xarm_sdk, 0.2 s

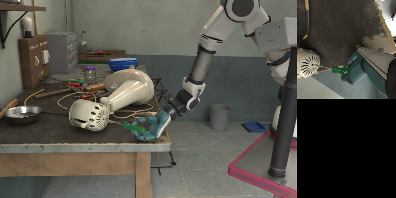R 717 328 52, 46 89 6, 3 5 -100, 13, tips 15 31 124, 21 62 125, 4 57 125, -12 54 121. Camera 87 989 457, 62 -73 -30, -76 -65 3
arm.set_servo_cartesian([716.6, 327.9, 52.3, -86.4, -0.3, -27.3])
arm.set_gripper_position(118)
arm.move_thumb(15.4, 31.2, 124.0)
arm.move_index(20.9, 62.1, 124.6)
arm.move_middle(4.4, 57.1, 125.1)
arm.move_ring(-12.0, 54.0, 120.7)

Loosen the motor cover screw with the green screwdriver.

arm.set_servo_cartesian([717.3, 327.6, 51.9, -86.4, -0.4, -27.3])
arm.set_gripper_position(1)
arm.move_thumb(18.1, 47.1, 119.0)
arm.move_index(20.1, 45.9, 118.5)
arm.move_middle(4.8, 55.3, 124.0)
arm.move_ring(-11.8, 54.1, 120.9)
